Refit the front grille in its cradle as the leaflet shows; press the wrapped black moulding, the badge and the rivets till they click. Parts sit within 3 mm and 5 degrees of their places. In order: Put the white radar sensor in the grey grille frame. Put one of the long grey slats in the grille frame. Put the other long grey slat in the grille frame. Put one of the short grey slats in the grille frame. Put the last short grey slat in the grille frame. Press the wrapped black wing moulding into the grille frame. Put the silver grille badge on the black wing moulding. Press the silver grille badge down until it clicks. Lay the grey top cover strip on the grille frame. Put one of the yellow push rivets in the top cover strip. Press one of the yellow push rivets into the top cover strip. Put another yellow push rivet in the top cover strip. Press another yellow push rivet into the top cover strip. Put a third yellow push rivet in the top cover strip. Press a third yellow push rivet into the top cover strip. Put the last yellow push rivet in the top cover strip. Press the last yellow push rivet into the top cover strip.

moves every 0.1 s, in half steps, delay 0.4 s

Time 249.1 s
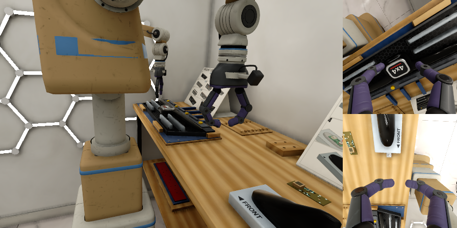C516 R533537361500600500405500468021t500481630i500519630e546442316 L486548522500600500516500599070t500543645i500457646e442459543

done
